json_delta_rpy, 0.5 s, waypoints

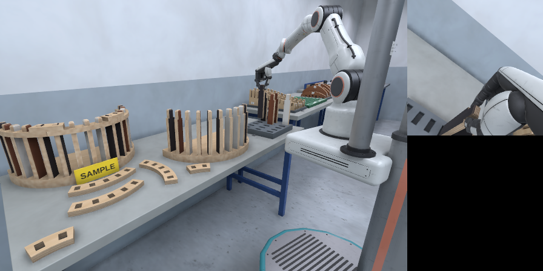R 757 -252 254, 1 0 -100, 96 27 1, 6, tips 22 47 175, 22 86 177, 9 63 90, -14 59 80, -31 59 73. Base. Camera -341 849 402, 83 -47 -31, -50 -87 -2

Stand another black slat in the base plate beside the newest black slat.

{"arm": {"position": {"x": -53.4, "y": 84.6, "z": 8.0}, "rotation": {"roll": -0.1, "pitch": 0.2, "yaw": 9.1}, "grip": 0.00, "thumb": {"thumb_x": 2.4, "thumb_y": 23.8, "thumb_z": -8.5}, "index": {"index_x": 3.7, "index_y": -24.0, "index_z": -8.8}, "middle": {"middle_x": -0.1, "middle_y": 0.1, "middle_z": -0.2}, "ring": {"ring_x": 0.0, "ring_y": 2.0, "ring_z": -1.0}, "little": {"little_x": 0.7, "little_y": -0.3, "little_z": -0.3}}, "base": {"forward": 0.0, "left": 0.3, "turn_left": 0.0}}
